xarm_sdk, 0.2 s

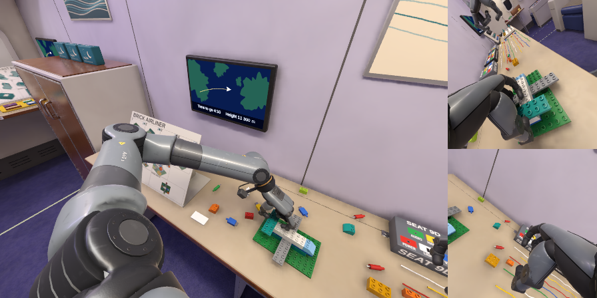R 519 -139 982, 0 0 -100, 98 18 0, 25, tips 17 18 107, 27 75 109, 6 44 75, -13 40 66. L 491 195 842, 0 0 -100, -27 96 0, 25, tips 17 -17 107, 26 -73 109, 6 -44 75, -13 -40 66. Base. Head 45 35. Camera 113 62 1394, 58 58 -57, 71 -71 0
right.set_servo_cartesian([518.6, -139.2, 982.0, 179.9, 0.3, 100.1])
right.set_gripper_position(224)
right.move_thumb(17.3, 17.6, 107.2)
right.move_index(26.6, 75.1, 108.8)
right.move_middle(5.6, 43.8, 74.9)
right.move_ring(-13.1, 40.4, 66.5)
left.set_servo_cartesian([490.7, 194.5, 842.0, -179.8, -0.2, -164.6])
left.set_gripper_position(223)
left.move_thumb(17.3, -16.5, 107.2)
left.move_index(26.3, -72.6, 109.3)
left.move_middle(5.6, -44.0, 74.5)
left.move_ring(-13.1, -39.9, 66.4)
base.move(0.0, 0.0, 0.0)
head.move(45.0, 35.0)

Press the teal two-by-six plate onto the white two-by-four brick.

right.set_servo_cartesian([518.4, -139.3, 982.1, 179.9, 0.3, 100.1])
right.set_gripper_position(229)
right.move_thumb(17.0, 17.9, 106.9)
right.move_index(27.0, 75.1, 108.8)
right.move_middle(5.6, 43.9, 75.1)
right.move_ring(-13.2, 40.4, 66.6)
left.set_servo_cartesian([490.9, 194.6, 853.9, -179.9, -0.2, -164.6])
left.set_gripper_position(210)
left.move_thumb(17.3, -18.5, 107.2)
left.move_index(26.6, -72.6, 109.3)
left.move_middle(5.6, -44.0, 74.6)
left.move_ring(-13.2, -39.8, 66.3)
